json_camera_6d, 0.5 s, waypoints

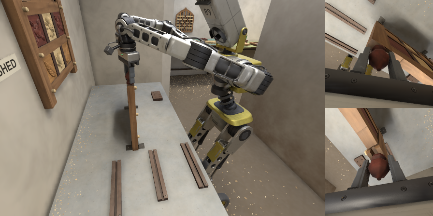R -234 -353 1098, -3 85 52, -100 -6 4, 38. L -143 -129 736, -3 85 53, -54 -46 71, 37. Base. Camera 695, 3 -85 -53
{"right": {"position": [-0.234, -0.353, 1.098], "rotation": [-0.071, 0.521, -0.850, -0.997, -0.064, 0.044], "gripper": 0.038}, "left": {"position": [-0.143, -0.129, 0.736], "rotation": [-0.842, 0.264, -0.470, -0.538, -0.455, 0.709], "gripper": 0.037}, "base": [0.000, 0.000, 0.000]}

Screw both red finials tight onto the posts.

{"right": {"position": [-0.235, -0.353, 1.098], "rotation": [-0.744, 0.331, -0.580, -0.667, -0.410, 0.622], "gripper": 0.000}, "left": {"position": [-0.144, -0.129, 0.735], "rotation": [-0.979, -0.132, 0.154, 0.200, -0.504, 0.840], "gripper": 0.028}, "base": [0.000, 0.000, 0.000]}
